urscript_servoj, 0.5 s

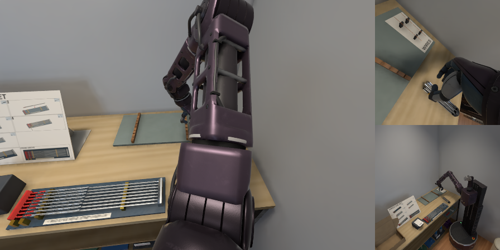R joints -10 128 -47 98 -55 60 -37, 217 -542 894, 21 14 -97, -94 -24 -24, 10, tips 14 23 91, 15 54 92, 5 37 62, -8 34 56, -18 33 50. Torso joints 602. Base. Head -72 42. Camera 76 -83 1329, 23 -70 -67, -95 -31 0
servoj([-0.1781, 2.2287, -0.8216, 1.7171, -0.9513, 1.0442, -0.6460])
rq_move(225)
set_thumb([0.014, 0.023, 0.091])
set_index([0.015, 0.054, 0.092])
set_middle([0.005, 0.037, 0.062])
set_ring([-0.008, 0.034, 0.056])
set_little([-0.018, 0.033, 0.050])
set_torso([0.602])
set_base([0.000, 0.000, 0.0000])
set_head([-1.2564, 0.7347])

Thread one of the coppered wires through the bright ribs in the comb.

servoj([-0.2594, 2.0682, -0.9430, 1.3950, -1.0517, 1.0746, -0.8069])
rq_move(245)
set_thumb([0.015, 0.030, 0.088])
set_index([0.016, 0.045, 0.089])
set_ring([-0.009, 0.034, 0.056])
set_little([-0.018, 0.033, 0.049])
set_base([0.000, 0.000, -0.0001])
set_head([-1.2542, 0.7347])
